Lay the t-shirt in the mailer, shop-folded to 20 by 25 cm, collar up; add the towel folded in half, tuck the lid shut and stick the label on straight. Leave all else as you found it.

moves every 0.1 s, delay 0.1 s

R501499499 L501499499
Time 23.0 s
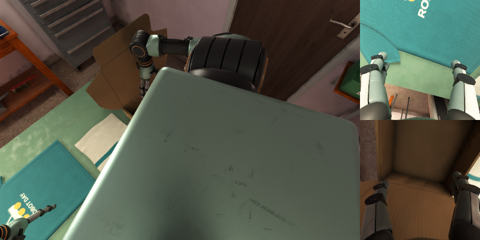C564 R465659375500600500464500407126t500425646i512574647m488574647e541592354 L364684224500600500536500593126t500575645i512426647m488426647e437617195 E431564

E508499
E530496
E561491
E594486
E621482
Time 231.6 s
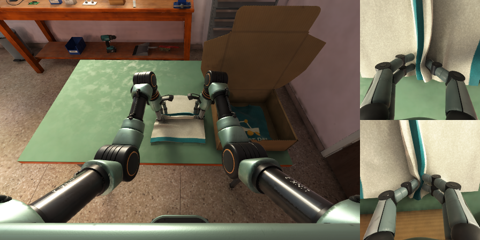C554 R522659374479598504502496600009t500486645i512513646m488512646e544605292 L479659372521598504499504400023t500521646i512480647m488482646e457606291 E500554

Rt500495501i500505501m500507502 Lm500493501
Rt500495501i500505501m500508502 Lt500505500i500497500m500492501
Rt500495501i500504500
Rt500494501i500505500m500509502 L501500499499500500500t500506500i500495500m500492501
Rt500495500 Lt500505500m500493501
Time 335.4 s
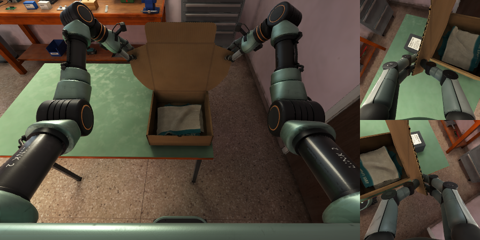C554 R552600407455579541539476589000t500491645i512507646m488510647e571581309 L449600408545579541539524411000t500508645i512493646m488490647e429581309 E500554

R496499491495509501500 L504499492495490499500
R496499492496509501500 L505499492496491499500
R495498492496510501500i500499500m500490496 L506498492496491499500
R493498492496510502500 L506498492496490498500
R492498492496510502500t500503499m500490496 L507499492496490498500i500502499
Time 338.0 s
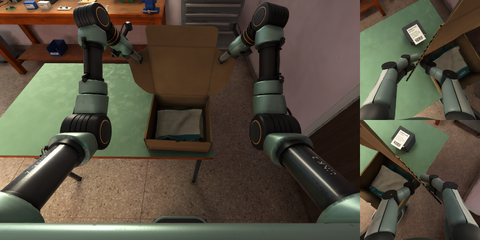C554 R545600398471586542582500557005t500492644i512508646m488521649e561590305 L456600399529586542582500443006t500509645i512490647m488481649e439590305 E500554

Rm500498499
Rt500497500 Lm500501498
Rt500498500m500497499
Rt500496500i500503500m500499498 Lt500503500i500497500m500501498
Ri500502500m500500498 Lt500504500m500503498
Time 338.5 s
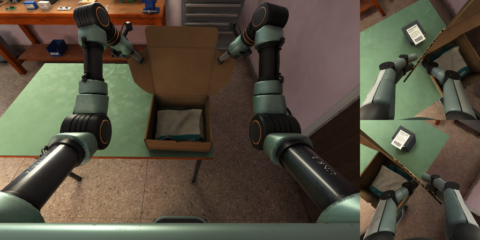C554 R545600398471586542582500558010t500489644i512511646m488521648e561590305 L456600399530586542582500442012t500512645i512487647m488480648e439590305 E500554

Rt500494500i500505500m500502498 Lt500506501i500496500m500502498
Rt500493501m500501499 Lm500502498
Rt500490501i500506501m500502499 Lt500505500i500496500m500500498
Rt500495501i500505501m500500501 Lm500499499
Rm500498500
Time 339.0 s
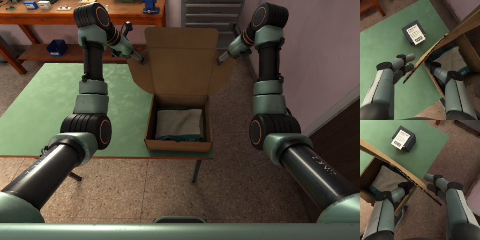C554 R545600398471586542582500558023t500479645i512517646m488522646e561590305 L456600399530586542582500442021t500519646i512482647m488480646e439590305 E500554

Rt500501500i500502500
Rt500499500i500503500m500500499 Lt500503500i500497500m500497500
Ri500503500m500501500
Lm500497500
Lm500499501
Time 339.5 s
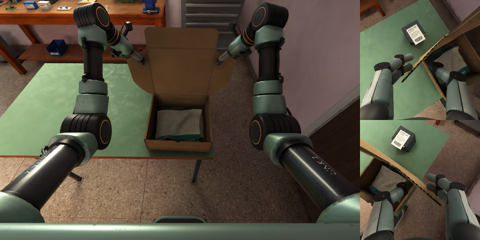C554 R545600398471586542582500558027t500477645i512521647m488521646e561590305 L456600399530586542582500442027t500523645i512479647m488477646e439590305 E500554

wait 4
R500499499 L500499499
hold
hold
R504496499502496499500t500498500i500502500m500502500 L497500500503507501500t500501500i500499500m500499500
R507493499504492498500t500496500i500504500m500504500 L495501501505514501500t500503500i500497500m500498500
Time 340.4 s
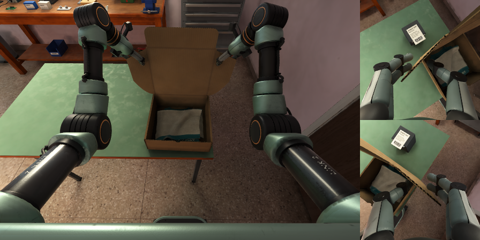C554 R545600398470586542581499558028t500477645i512522647m488522647e561590305 L456600399530585542581501441029t500523645i512478647m488476647e439590305 E500554

R507491498505490498500 L493502501505515501500
R507490498505489498500t500496500i500504500m500504500 L493501501506515501500t500503500i500497500m500498500
R506490499505489498500 L494501501506515501500m500499500
R505489499505489498500t500498500i500502500m500503500 L494502501505515501500t500502500i500498500
R503488499505489498500 L495501501504513501500
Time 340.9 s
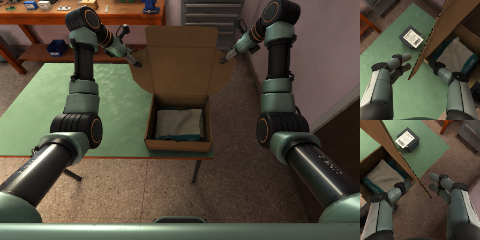C554 R549595399466583544568490572037t500472645i512527647m488527647e566589305 L452602401540582541561510421035t500527645i512475647m488474647e433590305 E500554

R501486500505489498500t500498500i500502500m500502500 L495501501504512501500t500502500i500498500m500499500
R500484500506488498500 L495500501504511501500
R500483500506486498500t500498500i500502500m500502500 L496500501504510501500
R499480502506485498500 L497500500503508501500m500499500
R497477503506484498500t500499500i500502500 L497500499502506500500
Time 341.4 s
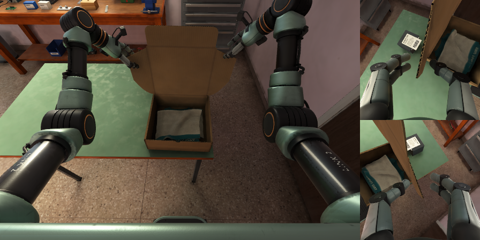C554 R549589399459581543551481584042t500470645i512529647m488529647e569585307 L450602402547580537544516411038t500529645i512473647m488473647e429587306 E500554

R496477504505484499500t500499500 L498499499502504500500
R495479503505486499500 L499499499501502500500
R495481502504490499500
R494485502503493500500 L500499498500501500500
R492489501
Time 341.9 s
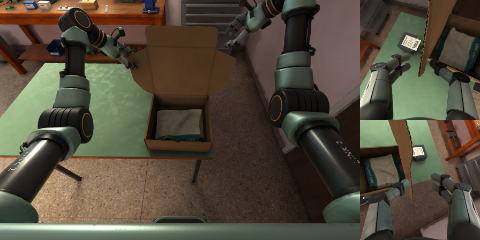C554 R546577402450578538526471592044t500469645i512530647m488530647e570574311 L449603402549579536537518409039t500529645i512473647m488472647e428585307 E500554

R490492500501499500500i500499500
R488493499501500501500
R485494499
R483495499501500501500t500503499i500497499m500497499
R481495500t500503500i500497500m500497500
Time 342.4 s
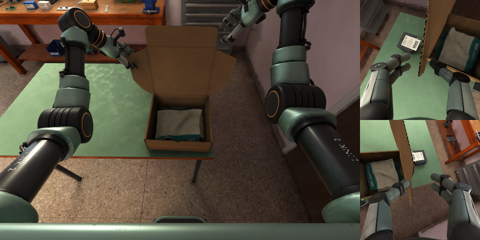C554 R540573403448576539524470592044t500469645i512530647m488530647e567572313 L449603402549579536537518409039t500529645i512473647m488472647e428585307 E500554

R479495499501501500500i500497500
R477496499i500497500m500498500
R476497499501501500500t500501500
R476497498501501500500t500505499i500495499m500496499
R486499498501501500500t500501500i500499500m500499500
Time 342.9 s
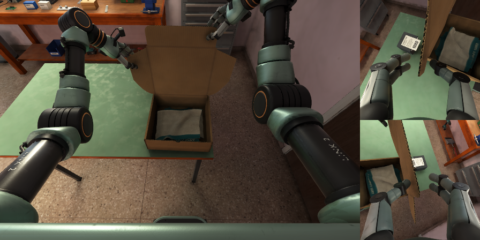C554 R528571403449576541525468591037t500472645i512526647m488527646e559572313 L449603402549579536537518409039t500529645i512473647m488472647e428585307 E500554

R495499498t500504499i500497499m500497499
Rt500499501i500501501m500500501
hold
Rt500499501
Ri500501500
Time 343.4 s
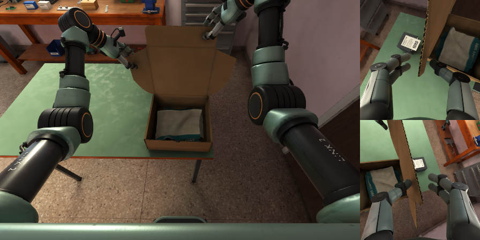C554 R525571403449575541526468591034t500474646i512525647m488525647e556572313 L449603402549579536537518409039t500529645i512473647m488472647e428585307 E500554

R500499497t500503499i500497499m500498499
R500499493502500500500t500509498i500491498m500492498
R501500491t500505500i500494500m500495500
R501500492502500500500m500496500
R500499495t500502501i500497501m500497501
Rt500504500i500497500m500496500
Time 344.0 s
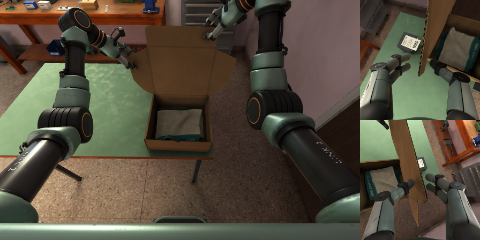C554 R525571401449574543526465590023t500479645i512519647m488520646e556576312 L449603402549579536537518409039t500529645i512473647m488472647e428585307 E500554

R500499499499499500500i500495500m500496500
Rt500505500i500495500m500495500
R501499498499499500500t500504500i500495500m500496500
R501499498t500504500i500494499m500496500
R501499499499499500500t500504500i500494500m500495500
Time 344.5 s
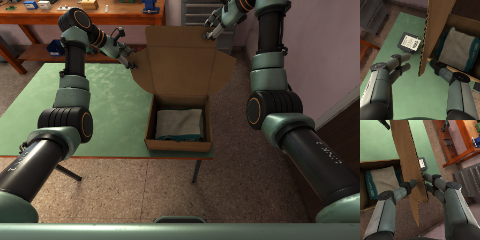C554 R525572400449575542525466591012t500485645i512513647m488514646e556576312 L449603402549579536537518409039t500529645i512473647m488472647e428585307 E500554

R500499499t500504500i500495500
Rt500504500i500495500m500495500
Rt500504500i500495500m500495500
Rt500499500i500499499m500495500
Rt500502499i500497498m500499499
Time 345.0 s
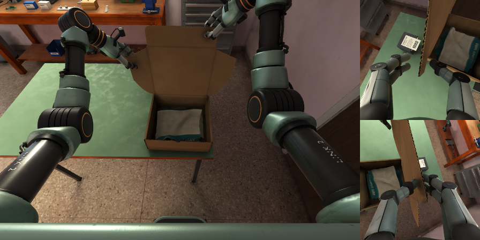C554 R525572400448575541524467591002t500490645i512508647m488509647e557575312 L449603402549579536537518409039t500529645i512473647m488472647e428585307 E500554

R500499497502500500500t500513493i500489494m500491495
R500499495506500500500t500525486i500481490m500484491
R500499494509500500500t500530481i500476487m500479488
R500499494509500499500t500528483
R500500494510499499500t500526484
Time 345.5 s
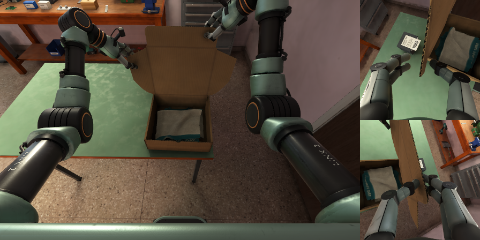C554 R525572399448573545524462589000t500492644i512507646m488507646e556580310 L449603402549579536537518409039t500529645i512473647m488472647e428585307 E500554

R500501494510499500500i500475487m500479489
R501501494510499500500i500475486
R501501494510500499500
R500502494511500499500
R500503494511499499500
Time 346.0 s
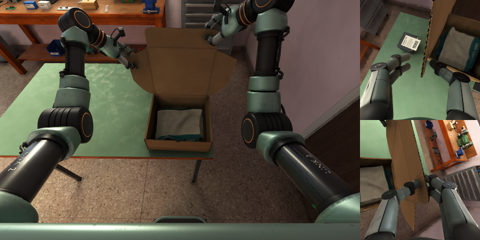C554 R525572397449563558523445580000t500493644i512508647m488506646e555590305 L449603402549579536537518409039t500529645i512473647m488472647e428585307 E500554

R500504494511499499500
R500505494511499499500i500473485
R500506495510498498500
R500507495510497497500t500524485i500471484
R500508495509497497500
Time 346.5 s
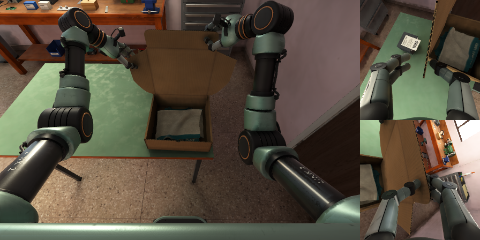C554 R525573395448551569520429567000t500493643i512509648m488506646e555600299 L449603402549579536537518409039t500529645i512473647m488472647e428585307 E500554

R501509496508497497500
R501510497506497497500t500524486i500470482
hold
hold
Rt500523486i500468481
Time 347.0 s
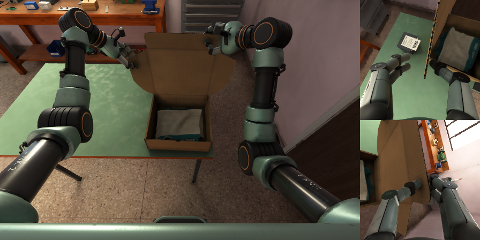C554 R525574393447543573515420558000t500494643i512511648m488506645e555605294 L449603403549579536537519409039t500529645i512473647m488472647e428585308 E500554

hold
hold
R501510499502499497500 L501499500
R500512497505498495500
R500514496506497495500t500522487
R501516497506497495500
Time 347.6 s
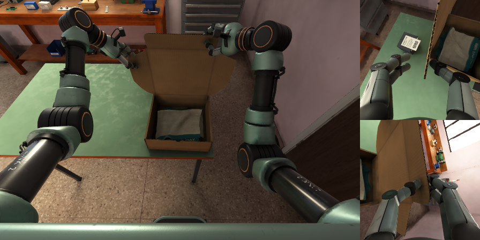C554 R525574392447541574512417554000t500494643i512511648m488506645e555607293 L449603403549579536537518409039t500529645i512473647m488472647e428585308 E500554

R501517498506498495500
R501516499506498495500
R501514498507498495500
R501513497507498495500
R500512497506498496500i500472484
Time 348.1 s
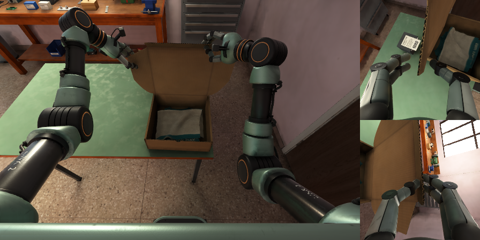C554 R525579390447534578504409542000t500493644i512508646m488506645e555612286 L450603403549579536537518409039t500529645i512473647m488472647e428585308 E500554

R500511498506499496500
R500511498506499495500
R500511498506499494500
R500511499506499495500
R500512500506499495500
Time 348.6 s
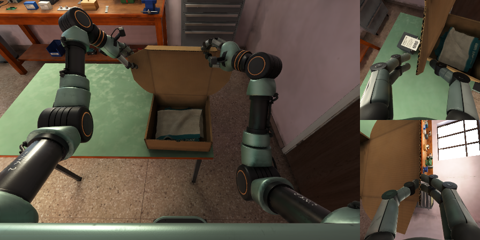C554 R524582389447527580495404529000t500492644i512507646m488506645e554617280 L449603403549579536537518409039t500529645i512473647m488472647e428585308 E500554

R500512499506500495500t500525485i500474485
R500511499506500495500
R500511500506500495500
R500511501506500495500
R500511501506501494500
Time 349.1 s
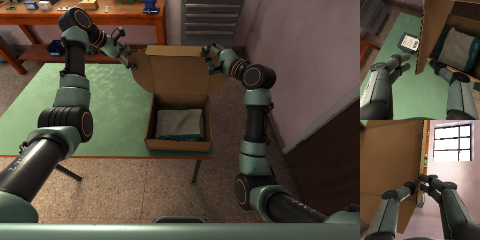C554 R524585388448521583488402517000t500492645i512506645m488505645e553620274 L449603403549579536537518409039t500529645i512473647m488472647e428585308 E500554

R500511501506501494500
R500512501506501494500
R501511501506501495500
R500512502506502495500t500527483i500475486m500482490
R500511502505502495500
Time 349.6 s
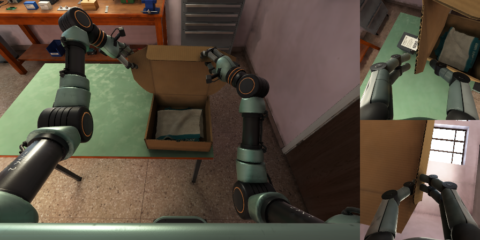C554 R524589389451513586479402503000t500491645i512506645m488505645e551622270 L449603403549579536537518409039t500529645i512473647m488472647e428585308 E500554

R501509501502501496500
hold
hold
hold
R501503500497500500500t500515492i500487494m500491496
R500502500496499501500t500499500i500499500m500499500
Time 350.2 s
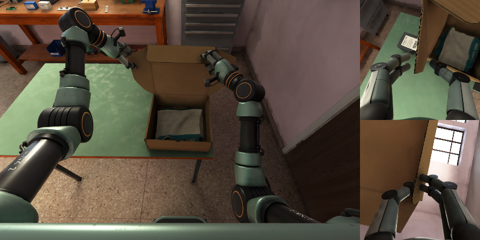C554 R524591389453510588475403497000t500491645i512506645m488505645e550623268 L449603403549579536537518409039t500529645i512473647m488472647e428585308 E500554

R500501499495499502500t500498500i500501500m500501500
R501500499495499503500t500500499
R500499499496500503500t500500499i500502500m500501500
R500498498497500502500i500500499
R500498498497499502500t500493501i500507500m500507500
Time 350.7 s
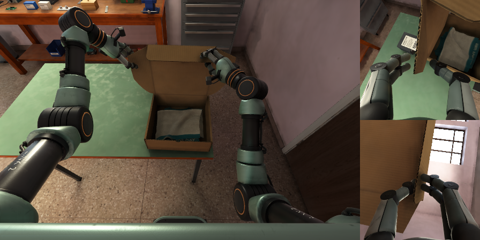C554 R524590389451512586480402503003t500489645i512509646m488508646e552622269 L449603402549579536537518409039t500529645i512473647m488472647e428585307 E500554

R500499499497499503500t500495501i500506500m500506500
R499499499497499503500t500492500i500511500m500512500
R499499498498499503500t500496500i500507500m500508500
R499498498498499503500t500493500i500510500m500512500
R500498498i500507500m500506500
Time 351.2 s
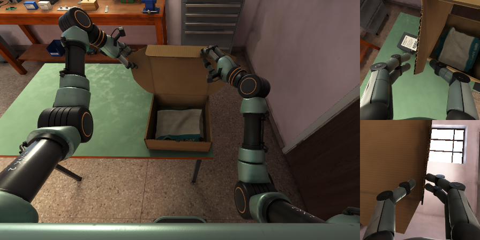C554 R524589388449513585485401506021t500482646i512521646m488519646e552622270 L449603402549579536537518409039t500529645i512473647m488472647e428585307 E500554

R500498498499500501500m500501500
Ri500501500
Ri500498500
Ri500496500m500497500
R500499499t500499499m500498500
R501496499497500503500t500499500i500495500
